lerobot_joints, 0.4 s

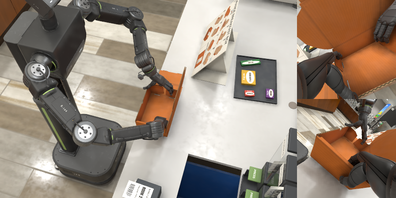R joints 62 31 -78 66 105 -62 -72, 553 -112 929, 0 1 -100, -5 100 1, 26, tips 13 23 104, 17 61 105, 4 63 104, -10 80 103, -23 60 92. L joints 47 40 -71 111 29 -71 81, 494 84 949, -7 -26 -96, -99 -10 10, 81, tips 14 31 89, 18 -110 90, 3 -110 91, -12 -111 88, -26 -105 70. Torso joints 839. Base. Camera 789 -848 2323, -20 53 -83, 95 30 -3
{"right_j1.pos": 62.2, "right_j2.pos": 31.2, "right_j3.pos": -77.6, "right_j4.pos": 65.8, "right_j5.pos": 105.3, "right_j6.pos": -61.8, "right_j7.pos": -71.6, "right_grip.pos": 32, "right_thumb_x.pos": 12.9, "right_thumb_y.pos": 23.1, "right_thumb_z.pos": 103.5, "right_index_x.pos": 17.2, "right_index_y.pos": 60.5, "right_index_z.pos": 104.9, "right_middle_x.pos": 3.8, "right_middle_y.pos": 62.7, "right_middle_z.pos": 104.5, "right_ring_x.pos": -10.3, "right_ring_y.pos": 79.8, "right_ring_z.pos": 102.7, "right_little_x.pos": -23.1, "right_little_y.pos": 60.3, "right_little_z.pos": 91.8, "left_j1.pos": 47.5, "left_j2.pos": 40.0, "left_j3.pos": -71.3, "left_j4.pos": 111.3, "left_j5.pos": 29.5, "left_j6.pos": -70.5, "left_j7.pos": 81.3, "left_grip.pos": 100, "left_thumb_x.pos": 14.3, "left_thumb_y.pos": 31.2, "left_thumb_z.pos": 88.9, "left_index_x.pos": 17.6, "left_index_y.pos": -109.9, "left_index_z.pos": 89.7, "left_middle_x.pos": 3.3, "left_middle_y.pos": -110.5, "left_middle_z.pos": 90.8, "left_ring_x.pos": -11.9, "left_ring_y.pos": -110.8, "left_ring_z.pos": 87.6, "left_little_x.pos": -25.7, "left_little_y.pos": -105.0, "left_little_z.pos": 70.1, "t1.pos": 839.5, "forward.pos": 0.0, "left.pos": 0.0, "turn_left.pos": 0.0}

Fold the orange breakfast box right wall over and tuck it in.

{"right_j1.pos": 62.1, "right_j2.pos": 31.3, "right_j3.pos": -77.4, "right_j4.pos": 65.5, "right_j5.pos": 105.4, "right_j6.pos": -62.0, "right_j7.pos": -72.0, "right_grip.pos": 5, "right_thumb_x.pos": 14.9, "right_thumb_y.pos": 40.3, "right_thumb_z.pos": 98.1, "right_index_x.pos": 17.5, "right_index_y.pos": 47.3, "right_index_z.pos": 102.4, "right_middle_x.pos": 3.9, "right_middle_y.pos": 56.4, "right_middle_z.pos": 103.6, "right_ring_x.pos": -10.3, "right_ring_y.pos": 78.8, "right_ring_z.pos": 102.7, "right_little_x.pos": -23.1, "right_little_y.pos": 55.8, "right_little_z.pos": 91.8, "left_j1.pos": 46.7, "left_j2.pos": 40.3, "left_j3.pos": -71.2, "left_j4.pos": 111.0, "left_j5.pos": 28.7, "left_j6.pos": -68.6, "left_j7.pos": 81.6, "left_grip.pos": 100, "left_thumb_x.pos": 12.3, "left_thumb_y.pos": 28.2, "left_thumb_z.pos": 89.8, "left_index_x.pos": 18.1, "left_index_y.pos": -110.4, "left_index_z.pos": 89.7, "left_middle_x.pos": -10.4, "left_middle_y.pos": -112.1, "left_middle_z.pos": 87.8, "left_ring_x.pos": 10.0, "left_ring_y.pos": -101.7, "left_ring_z.pos": 89.7, "left_little_x.pos": -25.5, "left_little_y.pos": -105.8, "left_little_z.pos": 68.9, "t1.pos": 839.2, "forward.pos": -0.1, "left.pos": 0.0, "turn_left.pos": 0.0}
